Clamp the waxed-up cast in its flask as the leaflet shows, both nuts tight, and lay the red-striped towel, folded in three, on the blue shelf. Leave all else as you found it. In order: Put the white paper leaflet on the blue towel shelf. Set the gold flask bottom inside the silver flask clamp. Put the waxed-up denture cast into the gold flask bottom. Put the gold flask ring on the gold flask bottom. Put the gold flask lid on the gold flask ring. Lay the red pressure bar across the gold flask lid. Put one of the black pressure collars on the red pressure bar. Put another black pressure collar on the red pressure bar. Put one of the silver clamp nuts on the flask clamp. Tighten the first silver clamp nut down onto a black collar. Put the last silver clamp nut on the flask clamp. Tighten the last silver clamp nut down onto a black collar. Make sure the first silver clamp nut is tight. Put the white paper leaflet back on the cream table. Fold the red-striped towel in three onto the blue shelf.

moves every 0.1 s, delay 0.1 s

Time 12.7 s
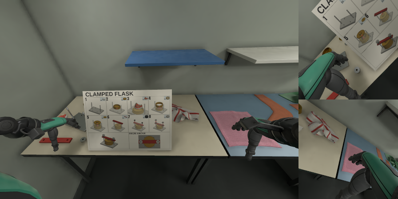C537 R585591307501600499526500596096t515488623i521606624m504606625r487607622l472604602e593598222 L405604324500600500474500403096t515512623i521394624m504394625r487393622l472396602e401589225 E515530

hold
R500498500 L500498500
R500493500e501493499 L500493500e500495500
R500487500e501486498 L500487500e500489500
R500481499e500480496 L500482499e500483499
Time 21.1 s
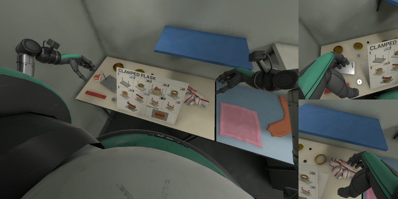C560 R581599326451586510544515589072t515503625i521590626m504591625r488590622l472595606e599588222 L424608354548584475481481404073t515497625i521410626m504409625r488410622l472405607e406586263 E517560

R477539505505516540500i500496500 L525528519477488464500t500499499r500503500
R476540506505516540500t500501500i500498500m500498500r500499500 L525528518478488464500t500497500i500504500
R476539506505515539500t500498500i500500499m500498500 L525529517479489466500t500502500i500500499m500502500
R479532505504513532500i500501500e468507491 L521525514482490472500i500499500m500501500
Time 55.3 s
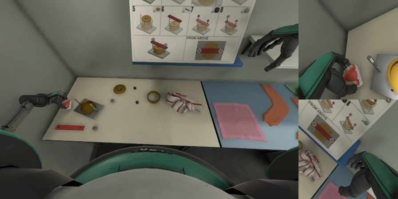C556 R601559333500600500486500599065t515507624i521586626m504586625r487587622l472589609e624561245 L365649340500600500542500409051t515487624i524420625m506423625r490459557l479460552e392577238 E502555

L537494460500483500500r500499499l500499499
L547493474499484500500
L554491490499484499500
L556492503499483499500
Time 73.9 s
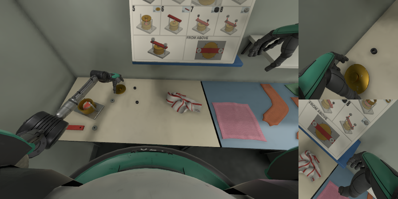C556 R601559333500600500486500599065t515507624i521586626m504586625r487587622l472589609e624561245 L446650382500600500471500404096t515513623i523395624m506393625r489453596l478446599e420584279 E502555

Lr501503485l501505472
Lr501500497l501500494
Lr501500498l501500498
Lr500500498l500500498
Lr500500498l500500498
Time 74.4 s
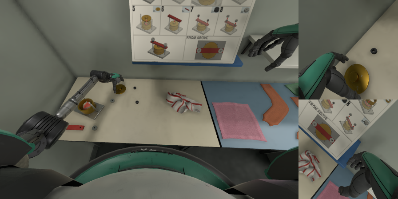C556 R601559333500600500486500599065t515507624i521586626m504586625r487587622l472589609e624561245 L446650382500600500471500404096t515512623i523394624m507393625r490460569l479462561e420584279 E502555

Lr500500498l500500499
Lr500500498
hold
hold
hold
Lr500499499
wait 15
L500506500t500494501i500506501m500503500
L500513500t500488501i500512501m500508500
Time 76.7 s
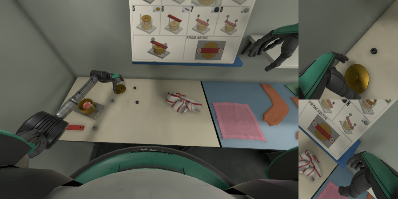C556 R601559333500600500486500599065t515507624i521586626m504586625r487587622l472589609e624561245 L446650382500600500470500404096t515512623i523394624m507393625r490460566l479462560e420584279 E502555

L499517500t500485501i500515501m500512500
L499516501t500487500i500513500m500512500
L500510500t500488500i500512500m500512500
L500503500t500493500i500511500m500512500
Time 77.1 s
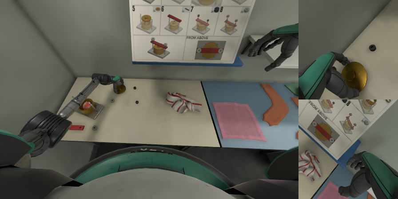C556 R601559333500600500486500599065t515507624i521586626m504586625r487587622l472589609e624561245 L446656382500600500470500404075t515497624i523410625m507405625r490460566l479462560e422584280 E502555

Lt501489500i500503500m500503500
Lt501489500i500502500m500504500r500500498l500499498
Lt501488500i500502500m500502500
L499501499t500489499i500504500m500504500r500500497l500499498
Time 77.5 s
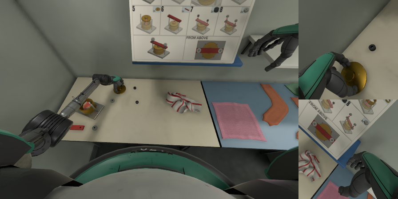C556 R601559333500600500486500599065t515507624i521586626m504586625r487587622l472589609e624561245 L446656383500600500470500404059t515489624i523417625m507412625r490459566l479461559e422584281 E502555

Lt500489499i500505500m500505500l500500498
L500500500t500489498i500506499m500506499r500500498
Lt501490498i500507499m500507499r500499498l501500498
Lt501490498i500507499m500508499
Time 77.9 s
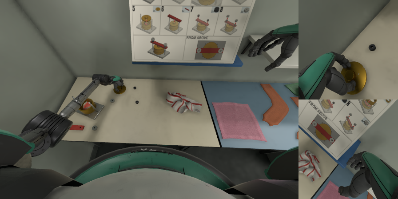C556 R601559333500600500486500599065t515507624i521586626m504586625r487587622l472589609e624561245 L446656382500600500470500404041t515476623i523423625m506417625r490460563l478461557e422584280 E502555

Lt501490499i500506500m500507500r500499498
Lt501489498i500506499m500506499l500499499
Lt501489497i499507499m500506499l500499499
Lt501488497i499509499m500506499r500499498l500499498
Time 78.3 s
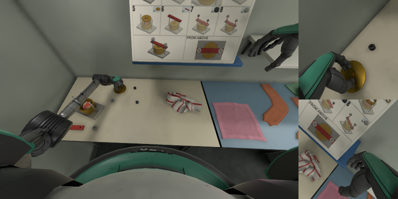C556 R601559333500600500486500599065t515507624i521586626m504586625r487587622l472589609e624561245 L446656382500600500470500404027t516469623i524429625m506426624r490459561l479460555e422584280 E502555

Lt500490498i499508499m500504500r500500497
Lt501486496i499509498m500505499r499499497l500499498
Lt501484495i499510498l500499498
Lt502481494i499512497m499508498r500499498
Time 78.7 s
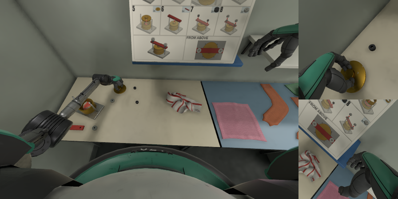C556 R601559333500600500486500599065t515507624i521586626m504586625r487587622l472589609e624561245 L446656382500600500470500404025t516469623i523430625m506428624r490458558l479459553e422584280 E502555

Lt502480493
Li499513497l500500499
Lm500508498
hold
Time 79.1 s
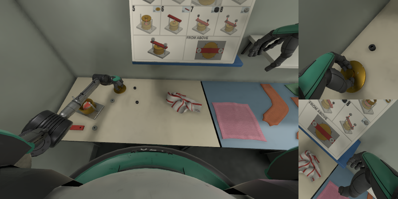C556 R601559333500600500486500599065t515507624i521586626m504586625r487587622l472589609e624561245 L446656382500600500470500404024t515468623i524431625m506429624r490457556l478458551e422584280 E502555

hold
L499491499
L497482497
L488475490t503477492i497514496m500509497
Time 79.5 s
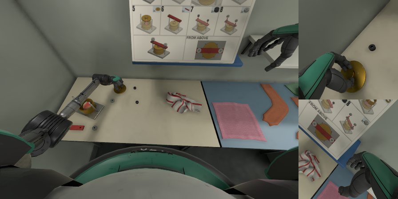C556 R601559333500600500486500599065t515507624i521586626m504586625r487587622l472589609e624561245 L446655382500600500470500404024t515469623i525431625m506429625r490457556l478458551e422584279 E502555

L477473479t504474490i497516495m500511496
L465478471t504472488i497518495m500513496
L459482470t504470487i497519494m500513495
L455485475
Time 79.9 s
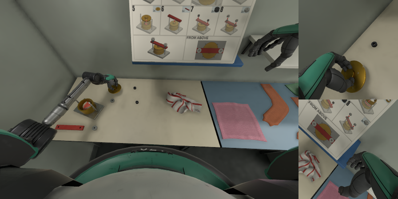C556 R601559333500600500486500599065t515507624i521586626m504586625r487587622l472589609e624561245 L437646374500600500471500404023t515468623i524431625m506429625r490457556l478458551e410584270 E502555

L453484481
L453483483
L454484479
L461488469
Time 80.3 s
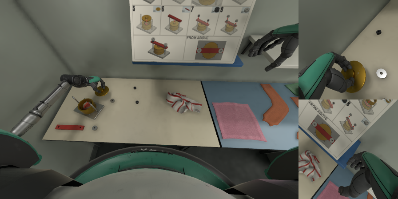C556 R601559333500600500486500599065t515507624i521586626m504586625r487587622l472589609e624561245 L418641365500600500471500404023t515468624i524431625m506430624r490457556l478458551e398578260 E502555

L469493459
L477496454
L482497457
L489500469
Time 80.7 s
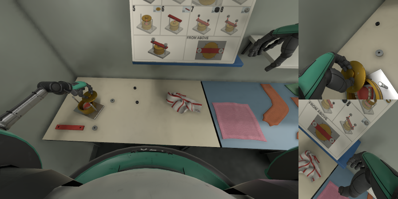C556 R601559333500600500486500599065t515507624i521586626m504586625r487587622l472589609e624561245 L404638349500600500471500404023t515468624i524431625m506430624r490457556l478458551e386569246 E502555

L494503481
L497502492
hold
hold
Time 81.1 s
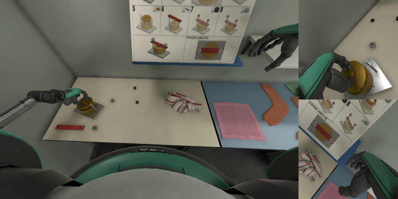C556 R601559333500600500486500599065t515507624i521586626m504586625r487587622l472589609e624561245 L400640340500600500471500404023t515468624i524431625m506430624r490457556l478458551e382563238 E502555

hold
L500500497501500502500t505470486
L500502495502500503500
L500505496
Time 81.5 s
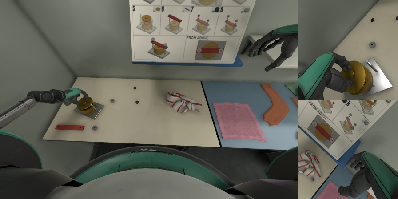C556 R601559333500600500486500599065t515507624i521586626m504586625r487587622l472589609e624561245 L400640340499600500471500404023t515468623i524431625m506430624r490457556l478458551e382563238 E502555

L500506498
L500503500
hold
L501499500500500501500
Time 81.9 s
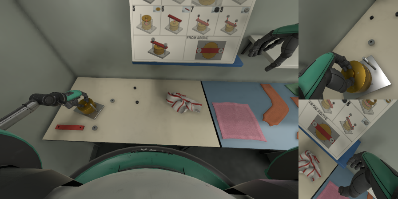C556 R601559333500600500486500599065t515507624i521586626m504586625r487587622l472589609e624561245 L400642339498600502471501404023t516468623i524431625m506430624r490457556l478458551e383564237 E502555

hold
hold
L500501499t503477491i498515496m500509497
Lt501492498i499505499m500503499
Lt500501500i500499500m500499500
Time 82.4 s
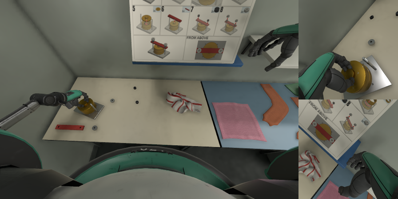C556 R601559333500600500486500599065t515507624i521586626m504586625r487587622l472589609e624561245 L400642339497600502471501404023t516468623i524431625m506430624r490457556l478458551e383564238 E502555

Lt500501500i500499500m500499500
Lt500502500i500498500m500498500
Lt500502500i500498500m500498500
Lt500507500i500495500m500494500r500501501l500501501
Lt500512500i500491499m500491500r500502504l500500503
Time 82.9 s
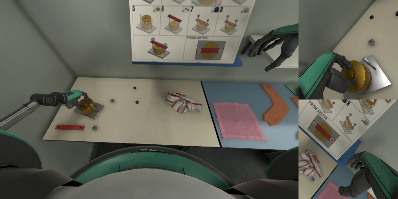C556 R601559333500600500486500599065t515507624i521586626m504586625r487587622l472589609e624561245 L400642339497600502471501404029t516471624i524428625m506427625r490457556l478458551e383564237 E502555

Li499490500m500493501l500501503
Lt500508501m500498501r500501507l501502506
Lt499505500i500501500m500502500
Lt499504501i500504500m500504500r500500504l500500503
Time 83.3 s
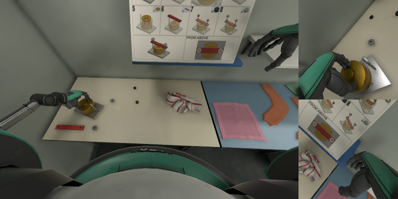C556 R601559333500600500486500599065t515507624i521586626m504586625r487587622l472589609e624561245 L400643339497600502471501404048t516482624i523418625m506419625r490459561l478460555e383564238 E502555

Lt499504501r500500502l500500502
Li500502500r500500502
L500499500
L500492500
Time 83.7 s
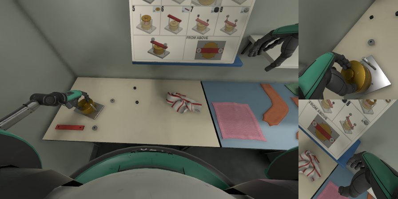C556 R601559333500600500486500599065t515507624i521586626m504586625r487587622l472589609e624561245 L400642339497600502471501404048t515485625i523422625m506423625r490460566l478461559e383564238 E502555

L497482497500499499500t500500499e491482497
L491474486500497498500t500498499e490477485
L485471473499495498500e496484468
L478477460498493498500e505496454
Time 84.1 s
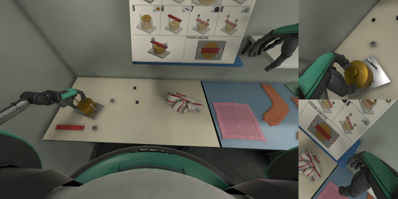C556 R601559333500600500486500599065t515507624i521586626m504586625r487587622l472589609e624561245 L397634335498600502473501404047t515485624i523423625m506423625r490459566l478461559e380558235 E502555

L472488453499492499500e512503448
L471511456499491499500e515507456
L475531463499491500500e514509470
L481544471499491500500
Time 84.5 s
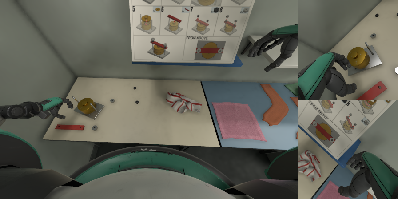C556 R601559333500600500486500599065t515507624i521586626m504586625r487587622l472589609e623561245 L387634318500600500485500401047t515484624i524423625m506423625r490459566l478461559e384559216 E502555

L485547476499492500500
L489536483500494500500
L493525488500496501500
L497513494
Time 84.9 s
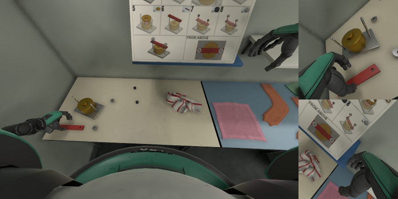C556 R601559333500600500486500599065t515507624i521586626m504586625r487587622l472589609e624561245 L381650308500600500495500400047t515484624i523423625m506423625r490459566l478461559e389563210 E502555

hold
L500500500500500500500
hold
hold
L500506499
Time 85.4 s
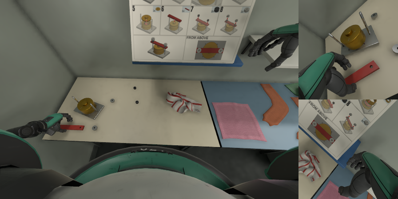C556 R601559333500600500486500599065t515507624i521586626m504586625r487587622l472589609e624561245 L381653307500600500496500400047t515484624i524423625m506423625r490459566l478461559e390565210 E502555

L499513499500499500500
L499517499
L499515499
L499509499
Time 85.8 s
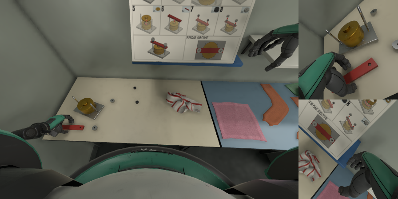C556 R601559333500600500486500599065t515507624i521586626m504586625r487587622l472589609e624561245 L380658307500600500497500400047t515484624i524423625m506423625r490459566l478461559e390567211 E502555

hold
L500503499t500499500m501499500
hold
L500502499t500497500i500502500m501502500
L500501499t500495500i500504500m500505500
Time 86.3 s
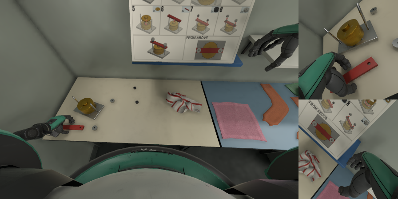C556 R601559333500600500486500599065t515507624i521586626m504586625r487587622l472589609e623561245 L380659307500600500497500400047t515485624i524423625m507423625r490459566l478461559e390568212 E502555

L500499499
Li500504500m500505500
Lt500496500i500504500m500505500
Lt500497500i500504500m500505500
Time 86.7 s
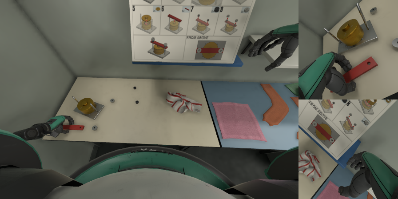C556 R601559333500600500486500599065t515507624i521586626m504586625r487587622l472589609e624561245 L380659307500600500497500400037t515480624i523427625m507429625r490459566l478461559e390567212 E502555

Lt500496500i500504500m500505500
Lt500496500i500504500m500505500
Lt500496500i500504500m500505500
L500501500t500496500i500504500m500499500
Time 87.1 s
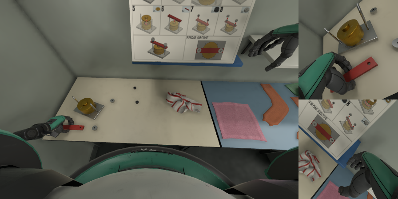C556 R601559333500600500486500599065t515507624i521586626m504586625r487587622l472589609e624561245 L380659307500600500497500400028t515476624i523432625m507434626r490459566l478461559e390567212 E502555

L500502500t500501500i500504500
Li500504500
Lt500494499i500502499m500504499
Lt501481496i499507498m499511497r500500497l501500498
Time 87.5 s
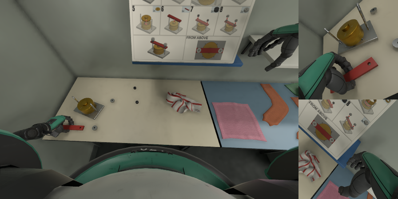C556 R601559333500600500486500599065t515507624i521586626m504586625r487587622l472589609e624561245 L380659307500600500497500400027t515476624i524435626m507432625r490459566l478461559e390567212 E502555

Lt503470490i498512496m499515494
Lt503469489i498514495m499514494l501499497
Lt503469489i498515495m499515494r500500497
L500500500t503470489l500500498
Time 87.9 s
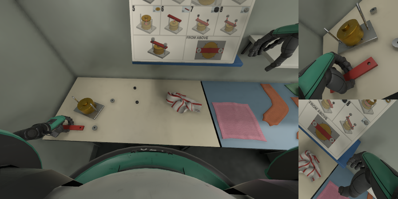C556 R601559333500600500486500599065t515507624i521586626m504586625r487587622l472589609e624561245 L380659307500600500497500400022t515473624i523436625m506436625r490460563l479460556e390567212 E502555

L500490500r500500497l500500498
L502479503r500500497l500500498
L509468516
L517462528500501500500r499499497l500499498
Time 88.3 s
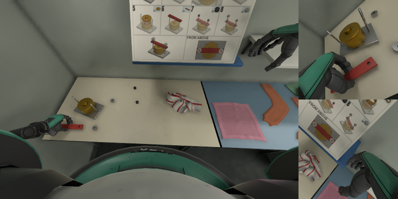C556 R601559333500600500486500599065t515507624i521586626m504586625r487587622l472589609e624561245 L381654308500600500497500400022t515473624i523436625m506436625r491460560l479460554e390566210 E502555

L521459537500506500500
L523460539500512500500
L523459538500518500500r500499498l500499498
L522459537500522500500
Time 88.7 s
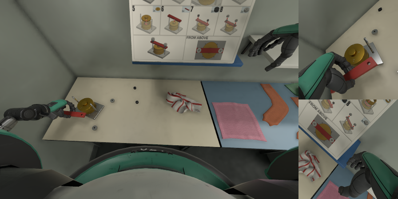C556 R601559333500600500486500599065t515507624i521586626m504586625r487587622l472589609e624561245 L390637323500600500485500401022t515473624i523436625m506436625r490459557l478459552e386564218 E502555

L524468539500518499500
L526481541500511499500e488481548
L519493534e495491538
L511501522501501500500e502504522
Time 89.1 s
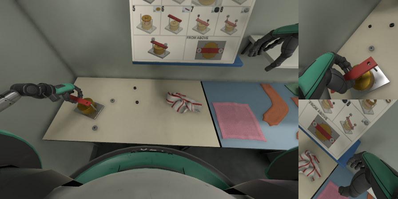C556 R601559333500600500486500599065t515507624i521586626m504586625r487587622l472589609e624561245 L400627339500600499464499407022t515473624i523436625m506436625r490458556l478458551e379556236 E502555

L506504510e503507509
L502501503e502504503
Le500501500
hold
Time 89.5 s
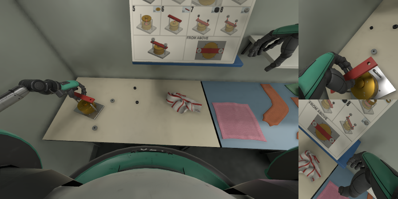C556 R601559333500600500486500599065t515507624i521586626m504586625r487587622l472589609e624561245 L402628343500600500464500407022t515473624i523436625m506436625r490458556l478458551e380557242 E502555

hold
L499500497
L498501493500501501500
L497501491
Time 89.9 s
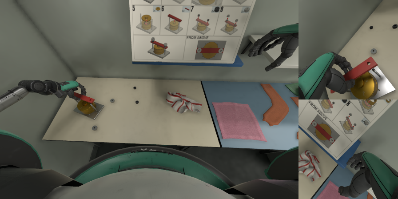C556 R601559333500600500486500599065t515507624i521586626m504586625r487587622l472589609e624561245 L401628342500600500464500407022t515473624i523436625m506436625r490458556l478458551e379557241 E502555

L497501492
L498501494500501500500
hold
hold
